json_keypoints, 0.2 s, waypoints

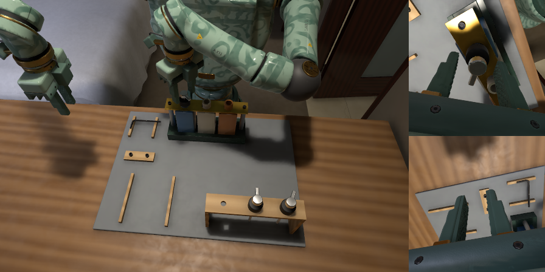R 498 -277 236, 1 -1 -100, -100 -9 -1, 25. L 367 -27 183, 0 0 -100, -81 58 0, 46. Base. Camera 853 119 695, -57 -11 -82, -17 99 -1
{"right": {"points": [496.0, -276.0, 356.3, 519.7, -274.8, 236.5, 475.4, -278.6, 236.0]}, "left": {"points": [367.1, -26.6, 303.1, 340.7, -7.6, 183.0, 394.2, -46.1, 183.2]}, "base": [0.0, 0.0, 0.000]}

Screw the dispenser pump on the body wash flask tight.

{"right": {"points": [496.1, -276.0, 356.2, 519.8, -274.7, 236.5, 475.5, -278.5, 236.0]}, "left": {"points": [367.7, -26.9, 322.6, 336.2, -18.3, 202.5, 399.8, -35.7, 202.7]}, "base": [-0.3, -0.4, 0.000]}
